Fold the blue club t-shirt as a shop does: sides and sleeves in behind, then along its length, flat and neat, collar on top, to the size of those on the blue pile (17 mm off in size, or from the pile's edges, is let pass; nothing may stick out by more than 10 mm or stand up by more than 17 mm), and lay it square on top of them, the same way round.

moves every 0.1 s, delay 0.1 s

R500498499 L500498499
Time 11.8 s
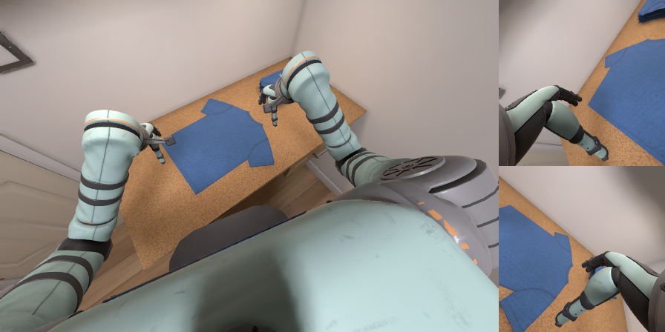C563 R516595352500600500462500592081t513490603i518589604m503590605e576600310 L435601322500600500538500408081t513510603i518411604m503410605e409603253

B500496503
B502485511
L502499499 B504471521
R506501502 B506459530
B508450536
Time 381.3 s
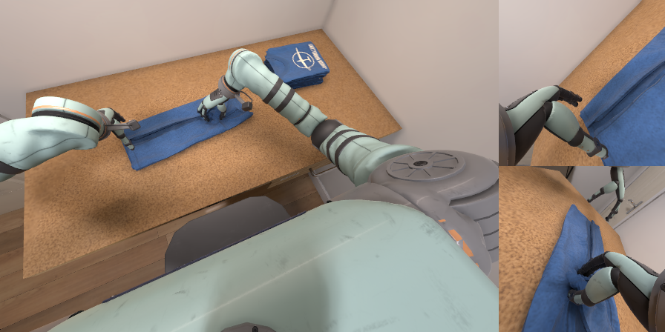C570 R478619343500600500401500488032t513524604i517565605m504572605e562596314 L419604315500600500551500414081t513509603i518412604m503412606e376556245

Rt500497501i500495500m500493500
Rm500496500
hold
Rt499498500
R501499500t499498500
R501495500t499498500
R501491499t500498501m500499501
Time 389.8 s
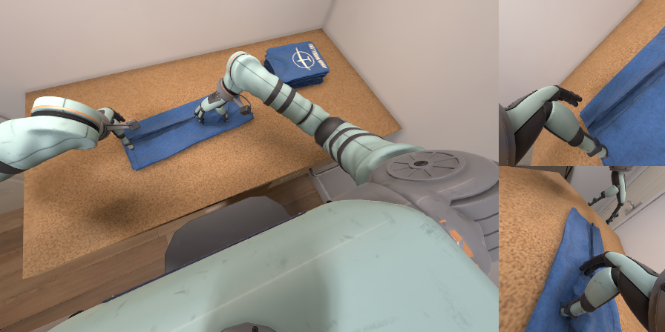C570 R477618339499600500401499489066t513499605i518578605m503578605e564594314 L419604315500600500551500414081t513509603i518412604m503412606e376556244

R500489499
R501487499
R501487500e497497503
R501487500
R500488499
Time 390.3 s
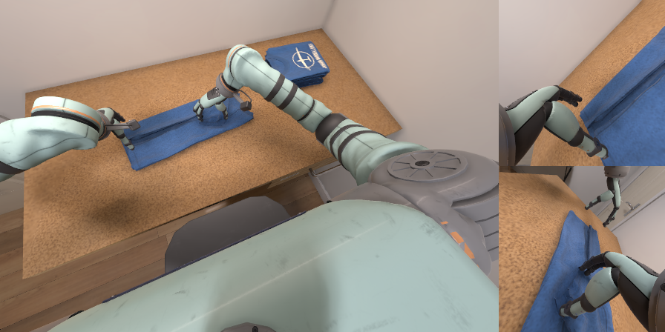C570 R477614339499600500401499490067t513499605i518579605m503579605e564592316 L419604315500600500551500414081t513509603i518412604m503412606e376556244

R501492500500501500500
R501496500500502500500i500501500m500501500
R502497501500504500500
R502497502500507500500t500499500i500501500m500502500
R503497503500509500500i500501500m500501500
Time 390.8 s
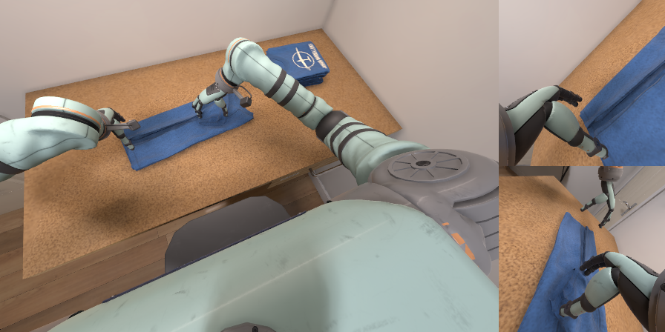C570 R477610340499600500400499493067t513499605i518579605m503579605e564591317 L419604315500600500551500414081t513509603i518412604m503412606e376556244

R503496504500512500500t500498500i500502500m500502500
R504495505500514500500
R505495506500516500500t500498500i500502500m500502500
R504494506500517500500
R504494506500517500500t500498500i500502500m500502500
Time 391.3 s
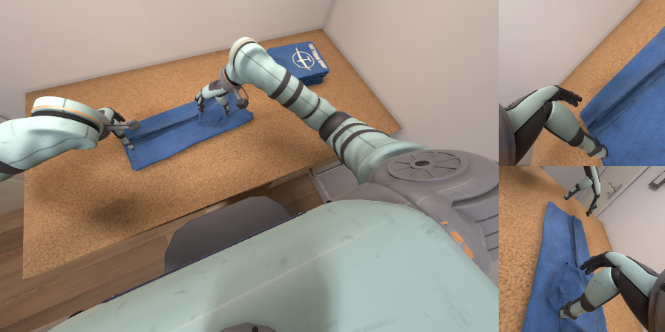C570 R479609343499600499401499517072t512497605i518582605m503582605e566591317 L419604315500600500551500414081t513509603i518412604m503412606e376556244

R504495506500517500500e499503497
R505495506500517500500m500502500
R505494506501517500500t500499500i500501500
R505495507501518499500t500498500i500502500m500502500
R504495506500518499500
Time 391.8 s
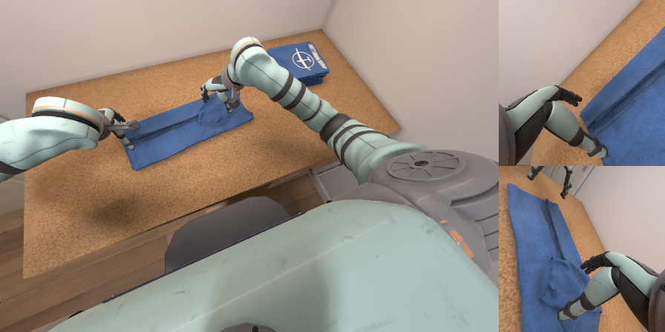C570 R481607347499600500413499549077t512495605i518584605m503584605e567592316 L419604315500600500551500414081t513509603i518412604m503412606e376556244

R504494506500517500500m500502500
R505494507500517500500
R505494506500516500500t500499500i499501500
R504495505500514500500
R503495504500513500500t500499500i500501500m500501500
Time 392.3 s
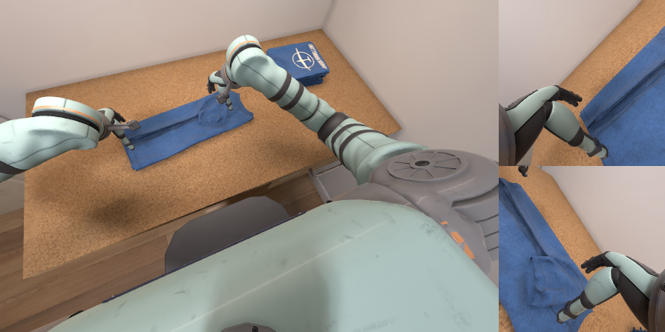C570 R483604351499600499433500575081t512493604i518586605m503586605e565592317 L419604315500600500551500414081t513509603i518412604m503412606e376556244

R502496503501510499500
R502497502501507499500
R502498501500505500500
R502498500500503500500
R501498500500502500500
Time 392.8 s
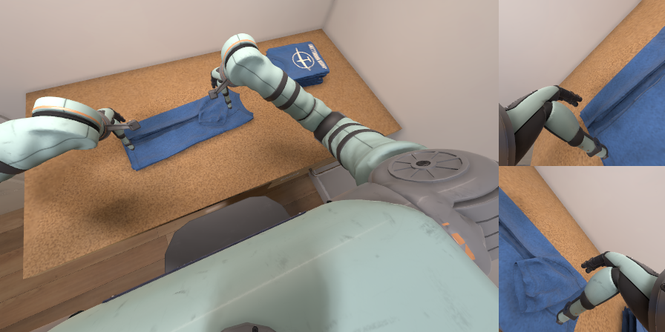C570 R484603353500600500447500585081t512492604i518587605m503587605e562592317 L419604315500600500551500414081t513509603i518412604m503412606e376556244

hold
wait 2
Lt500501500i500499500
Lt500506498i500493497m500496498
Lt498514493i500485491m500488493
Lt499517489i500484490m500483490
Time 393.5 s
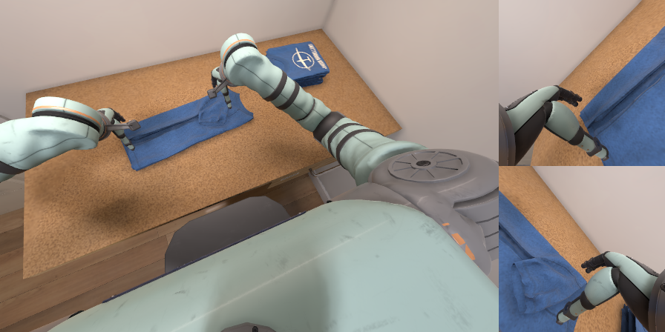C570 R484603353500600500449500586081t512492604i518587605m503587605e562592317 L419604315500600500551500414081t513511603i518410604m503411605e376556244

Lt500515489i500486489m500484489
Lt501509491i500491492m500489491
hold
hold
Lt500501499
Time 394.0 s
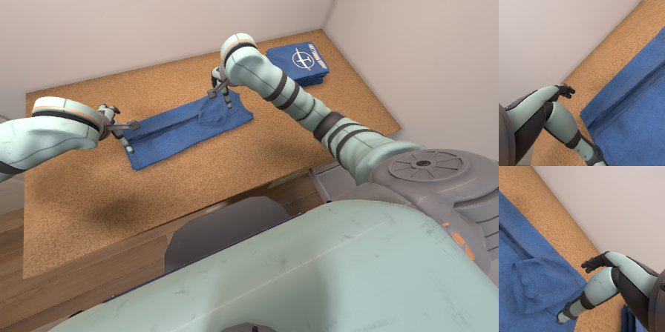C570 R484603353500600500449500586081t512492604i518587605m503587605e562592317 L419604315500600500551500414081t513530590i518391591m503391592e376556244

L501502499
L501507499
L500511499
L500512499
L501512499
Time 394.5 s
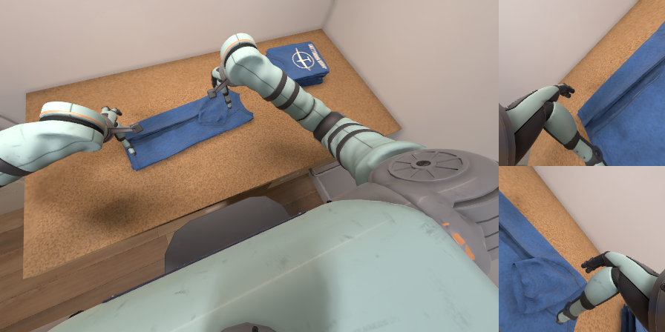C570 R484603353500600500449500586081t512492604i518587605m503587605e562592317 L419607315500600500551500414081t513531589i518390590m503390591e376558244

L501511499
L501511500
L501512500
L501510499
L500506499
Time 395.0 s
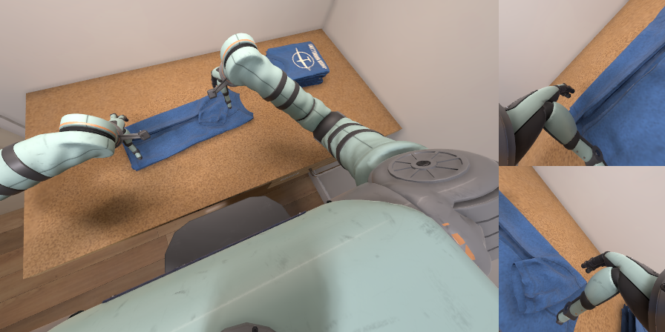C570 R484603353500600500449500586081t512492604i518587605m503587605e562592317 L419615315500600500551500414081t513531589i518390590m503390591e378563244

L500505499
L501508499500500500500
L501510499
L501510499e501503501
L501508499
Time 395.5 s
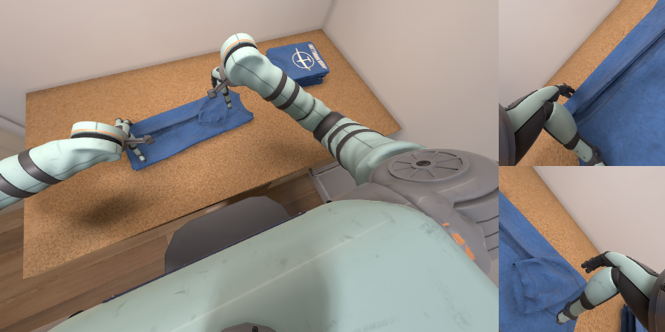C570 R484603353500600500449500586081t512492604i518587605m503587605e562592317 L419620315500600500551500414081t513531589i518390590m503390591e378566243

L500505500
L500503499
hold
hold
hold
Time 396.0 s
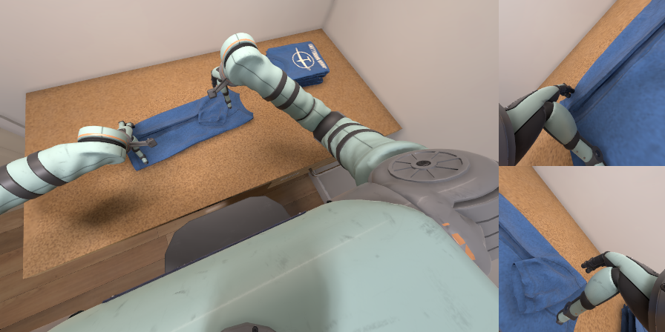C570 R484603353500600500449500586081t512492604i518587605m503587605e562592317 L419623315500600500551500414081t513532588i518390590m503389590e379566243

hold
Lm500500501
hold
Lt500499501
Li499500500
L501497499
L501493499m501500500
L500489500
L500487500
L501486499m499500500
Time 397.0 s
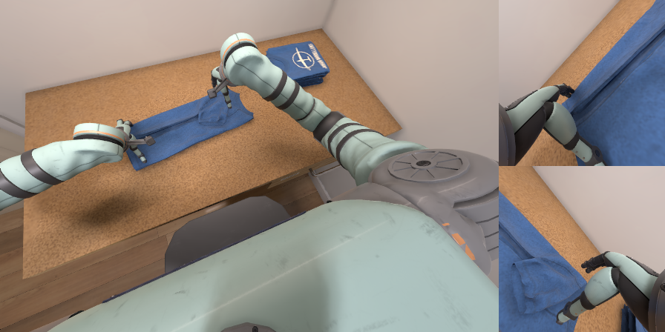C570 R485603353500600500449500586081t512492604i518587605m503587605e562592317 L419620315500600500551500414081t513531589i517390589m504389591e378565243

L501487499t500501499i501500500
L503489501
L507491503
L510492505
L512493506
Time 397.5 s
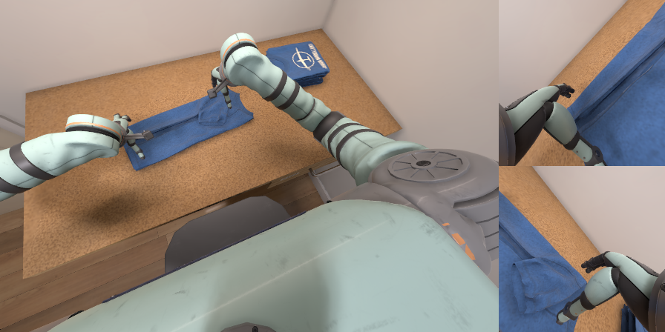C570 R485603353500600500449500586081t512492604i518587605m503587605e562592317 L421615316500600500551500414081t513531589i518390589m503389591e378563245

L512494506
L511494505
L511493505
L511493505
L512493506
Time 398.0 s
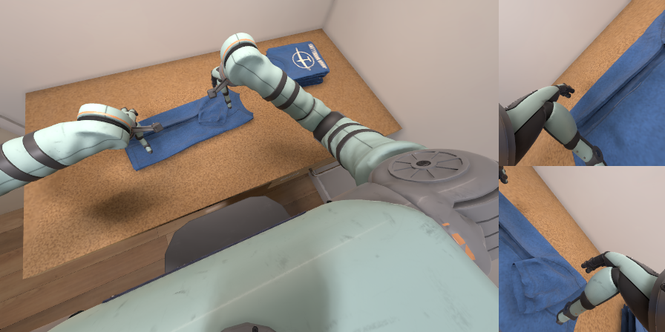C570 R485603353500600500449500586081t512492604i518587605m503587605e562592317 L427612320500600500551500414081t513532589i518390589m503389591e381563251

L511493506
L508495503
L505497501
hold
hold
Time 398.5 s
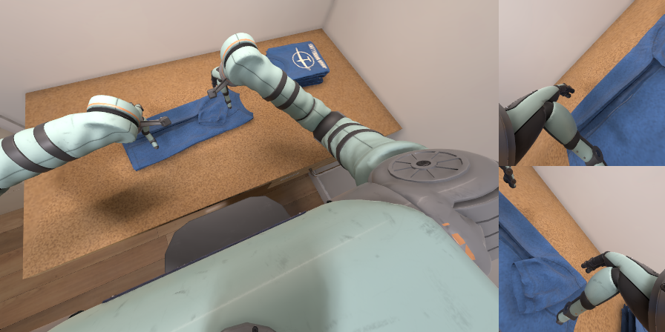C570 R484603353500600500449500586081t512492604i518587605m503587605e562592317 L431610322500600500551500414081t513532589i518390589m503389591e384564256

hold
Lt500499501i500501501
L500498499t500496505i500505506m500503503
Lt502490510i500513511m500510508
Lt501484512i500515511m500515511
Lt500484509i500516509m500516510
Lt499488505m500512507
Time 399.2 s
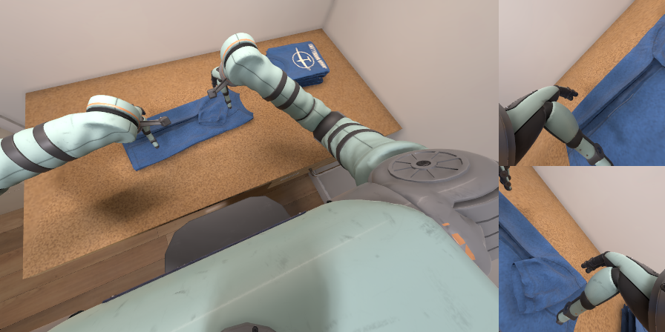C570 R485603353500600500449500586081t512492604i518587605m503587605e562592317 L431610322500600500551500414081t514522598i518400599m503398599e384563256

hold
hold
hold
hold
hold
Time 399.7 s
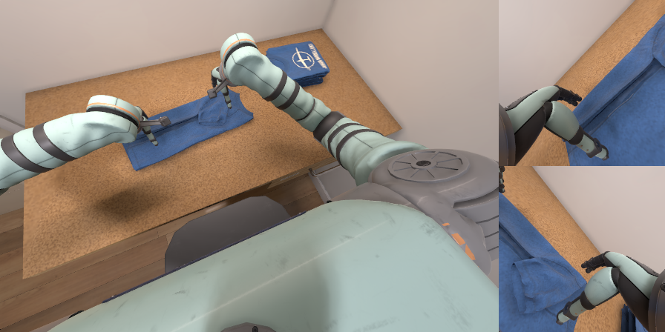C570 R485603353500600500449500586081t512492604i518587605m503587605e562592317 L431610322500600500551500414081t513510603i518410604m503410605e384563256

hold
L502498500i500501500m500501500
R502499500 L504498502m500502500
R503500501 L506498504500501500500
R503501502i500499500m500499500 L509497506t500498501i500502501m500502500
R504502502500499500500 L513496508500501500500
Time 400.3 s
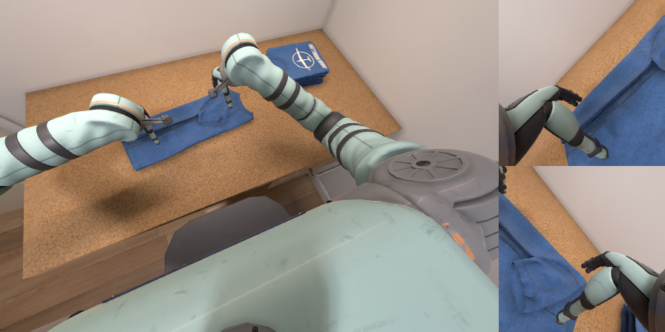C570 R485603353500600500449500586081t512492604i518587605m503587605e562592317 L432610323500600500551500414081t513510603i518412604m503411605e385564257

R505502503t500501500i500499500m500498500 L515496510t500496501i500503501m500503500
R505503504i500499500 L517497511501501500500t500497501
R505505504t500502500 L518498512501502500500t500496500i500502500
R505505503501499501500i500499500m500499500 L517498512501502500500t500495501i500502501
R505505503t500502500i500499500 L516499512501502500500t500486502i500508502m500504500
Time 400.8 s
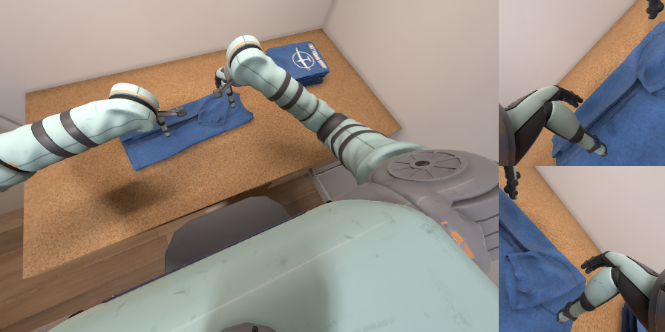C570 R487606356500600499448500586079t512493604i518585605m503585605e565592316 L440609330500600500549500413078t513506605i518415605m503415605e392565265

R505506503i500498500m500498500 L515501510500502500500t500498500i500504500m500505500
R504507503t500502500i500498500m500498500 L514502509500502500500t500493501i500504501m500503500e512500511
R503507502501499500500 L512503508501502500500t500505499i500496499m500501500
R503508501t500502500i500498500m500498500 L511504507501502500500t500501499i500500499m500505500
R503508501i500499500 L509505506501502500500i500500499
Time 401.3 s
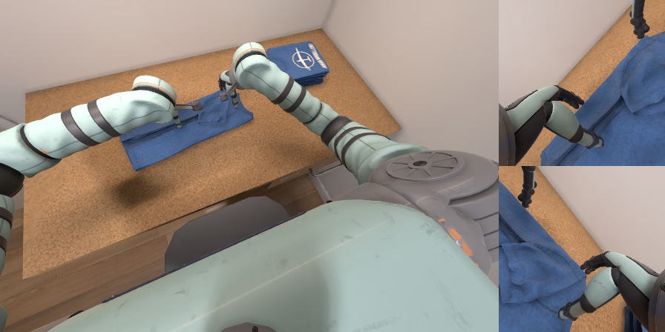C570 R489610358499600501447499585074t512496604i518582605m503583605e568593314 L448611336500600501546501411066t513498606i518420607m503419605e398566271

R502508501t500502500i500498500m500498500 L508506505501502500500t500499499i500501499m500505500
R502508501i500499500 L506507503501502500500t500497500i500503500m500503500
R501508500500499500500t500502500 L505508502501502500500t500496500i500504500m500504500
R501507500t500501500m500499500 L503508501t500496500i500504500
R501506500i500499500m500498500 L502507500500501500500t500496500i500503500m500503500
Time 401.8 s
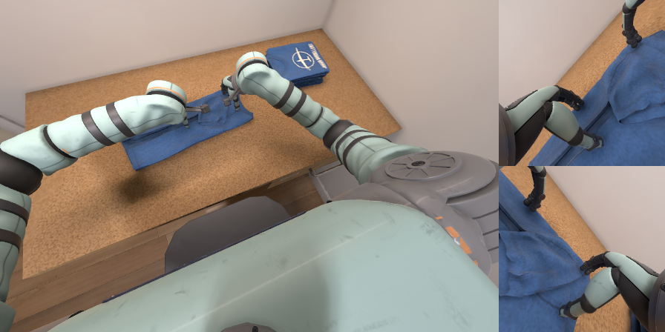C570 R491616359499600501446499584069t513499604i518580605m503581605e570594313 L452615339499600502542502409060t513497605i518423606m503425605e402568273

R500505499501500501500 L502506500500502500500i500504500
R500503498 L501505500t500493500i500504500m500503500
R500502499 L500502499t501480498i500513500m500508499
L500501498t502468493i499520498m500512498
Lt501478495i499515498m500511498
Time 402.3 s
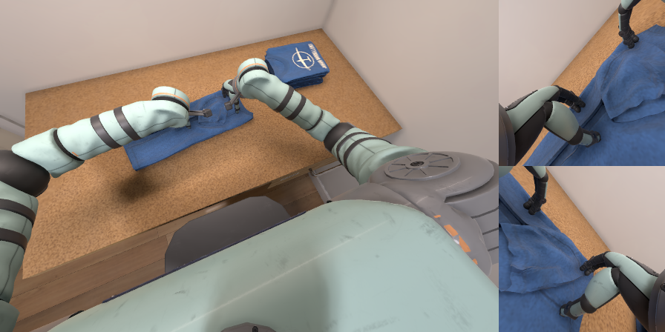C570 R491619359498600501446498584067t512499604i518579605m503579605e571596311 L453619340499600502540502408044t513488605i518431606m503431605e403570272

R500499498t500499500i500501500m500502500 Lt500490497i500508498m500508499
Rt500498500 L501499498t499506502i500498500m500500501
Ri500502500 L501498497t499512504i501496501
R501499498t501497500i500502500m500502500 L501498496t499521504i501488502m500491502
Rt501496500i500502500 Lt499511502i500495501m500498501
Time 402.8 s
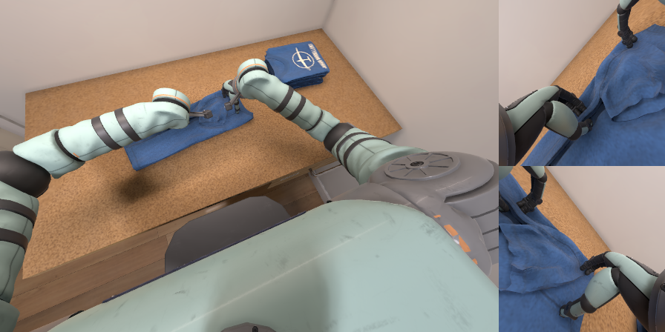C570 R491619359498600501446498584069t512499604i518580605m503580605e571596311 L453619339499600502540502409015t514470601i517443604m503441604e403570272

R501499498t501496500i500502500m500502500 L501499497t500511500i500491500m500494500
R501499498500499499500t500495500i500502500m500502500 L501499497t500502500i500497500m500499500
Rm500502500 L501499497t500507500i500492500m500493500
R500499498500500500500t500495499i500502500m500503500 L501499497t500503500i500495500m500496500
Ri500502500 L501499497t500508500i500490499m500491499
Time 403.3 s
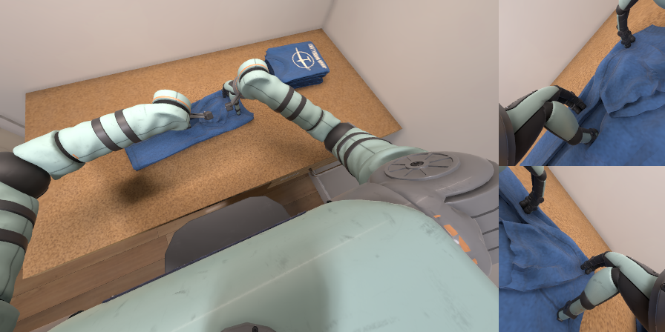C570 R491619358499600501445499584077t513494605i518583605m503583605e571596311 L454619338499600502540502409041t513487604i518433605m503433605e403571272

R501499498t500496498i500503499m500503500 L501499497t500503500i500495499m500495500
Rm500503500 L501498497t500508500i500491499m500490500
Rt500497499i500503499m501504500 L500498497t500505500i500495500m500495500
R500499498i500502500 L500499497t500510500i500495501m500490500
R501499498t501500500i500500501m500501500 L501499497t500504500i500502501m500495500
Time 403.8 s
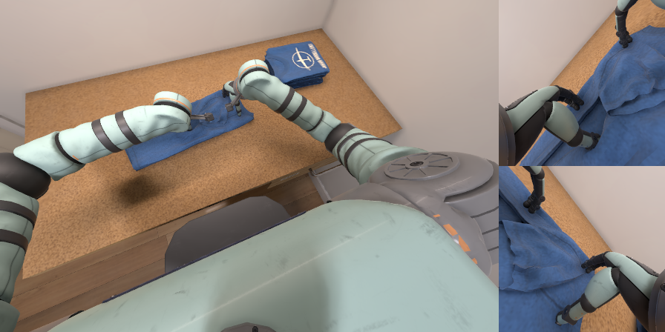C570 R491619358499600501445498584081t513490603i518587604m503587605e571596311 L454619337499600502540502409060t513495604i518421605m503422605e403571272

Rt500500499i500499500m500501500 Lt500508500i500498501m500491500
Rt500501499m500501500 Lt500513498i500494500m501487499
Rt500501500 Lt500513497i500491499m501488498
R500498499t500502501 Lt500510497i500493498m500493499
Rt500504501 Lt500502500m500503501
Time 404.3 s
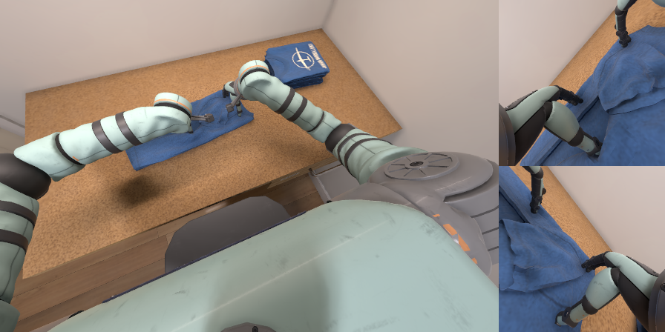C570 R492619358499600501445498584081t513490602i518587604m504589605e572596311 L454619336499600502540502409081t513509603i518414605m504407604e403571272

Rt500505501 L500498498t500498501i500499500m499506501
Rt500505501m500499500 Lt500496502i500499500m500506501
Rt501504501
Rt501504501 Li500501500
Rt501502500 Lm500501500
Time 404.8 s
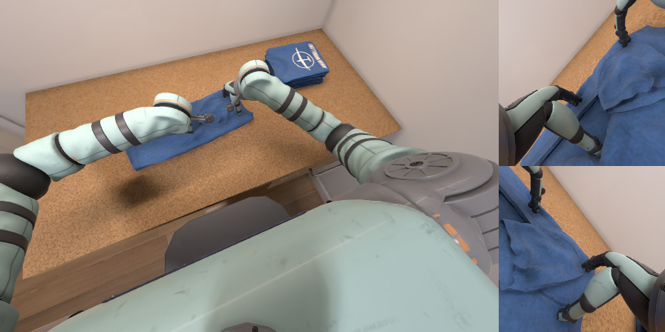C570 R492619358499600501445498584081t513494604i518588604m504589605e572596311 L454619336499600502540502409081t513509604i518412605m504411605e403571271

Rt500501500
hold
hold
Li500496499
Li500495498
Li500496499
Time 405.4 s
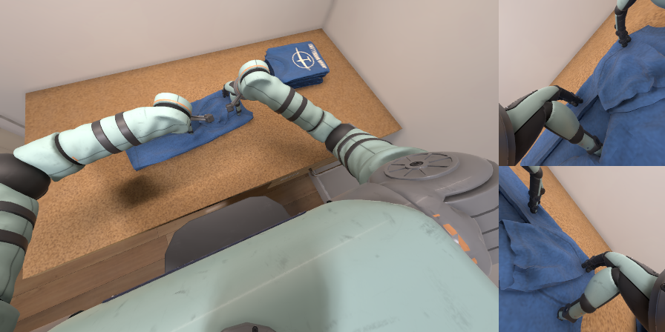C570 R492619358499600501445498584080t513495604i518588604m504589605e572596311 L454619336499600502540502409081t513509604i518415605m504412605e403571271

Li500498499
Li500499500
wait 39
R499499499
hold
R499499499
hold
hold
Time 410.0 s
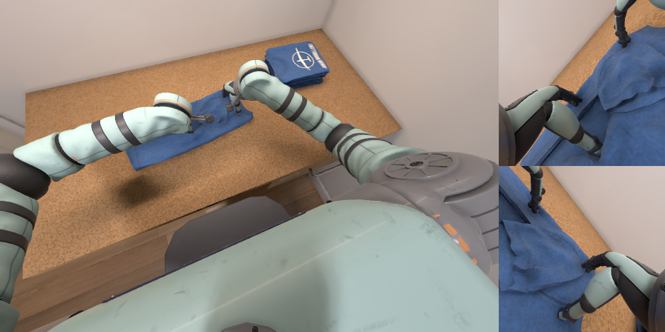C570 R491619358499600501445498584080t513495604i518587604m504589605e571596311 L454619336499600502540502409081t513508604i518413605m504412605e403571271

hold
Rm500499500
hold
hold
hold
Rt501500500
hold
hold
hold
hold
Rm499500501
hold
hold
Rm500499500
hold
hold
hold
hold
Rm501500500
hold
hold
hold
Rt502501500
Rm500500499
hold
hold
hold
Rt500501500
hold
hold
Rm500499501
R500499499
hold
hold
hold
hold
hold
Rt500501500
hold
hold
hold
hold
Rt499501500
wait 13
Rt500500501
hold
Rt500501500
R500498499 Lt500497500i500501500m500501500
R500494499 L500498500t500498500i500502500m500503500
R500489499t500499500 L499497502501501500500t500496500i500503500m500504500
R500487499t500497501 L498496503502501501500t500490502i500506502m500504501
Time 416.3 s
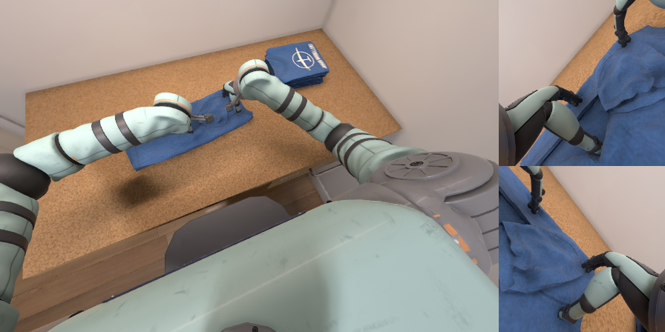C570 R491618358499600501445498584079t513496603i518587604m503588605e571596311 L454619336499600502540502409080t513506604i517414605m504413605e403571271

R500487499t499496501m500501500 L498495503503501501500t500473501i500517502m500509501
R500487499t500497500 L498496502503500501500t502460496i500527500m500514500
R500487499t500498500 L498496501502500501500t502462492i499525498m500513499
R500490499 L499495500t499520499i500488498m500497499
Lt498518502i501494499m500507500
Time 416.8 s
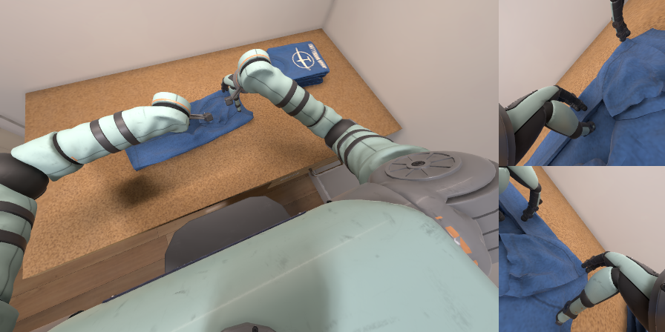C570 R492612358499600501445498584081t513491604i518587604m503588606e571594313 L453618338497600506539506408022t514469602i517441606m504428605e402571271

Lt499522502i501491499m500502500
Lt500512499i500493499m500497500
Lt500513500i500488500m500490500
R500498499
Lt500506500
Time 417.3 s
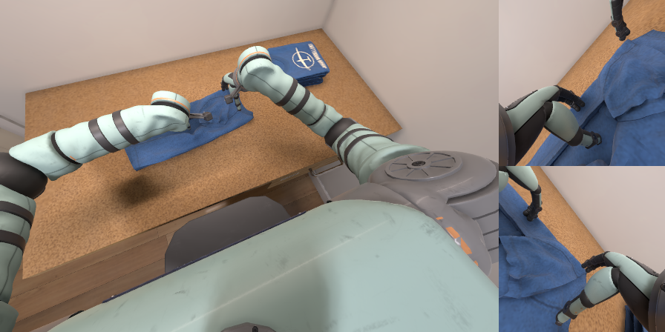C570 R491611358499600501445498584081t513491604i518587604m503588606e570593313 L453617338497600506539507408059t513496605i518424605m504424605e402570271

Ri500501500 L500497499t500496500i500505500m500505500
L500492499t500491500i500510500m500505500
R500497499500499500500 L500489499i500504500m500505500
R500497498500497500500 L500488499t500497500i500504500m500505500
R500496498500496500500 L500488499t500498500
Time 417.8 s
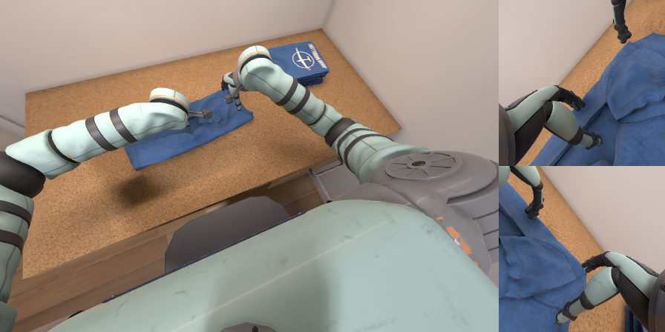C570 R492611358499600501445498583081t513491604i518589604m503588606e571593314 L453615338497600506539507408054t513493605i518428606m504426605e402569272

R500495498500496500500 L500488499t500494500i500505500m500502500
R499495498500495500500 L500489499t500502500i500500499m500501500
R499494498500493500500 L498494498t500498500i500502500m500502500
R499493498500492500500 L495497496t500501500i500499500m500501500
R499493498500492500500 L491497495
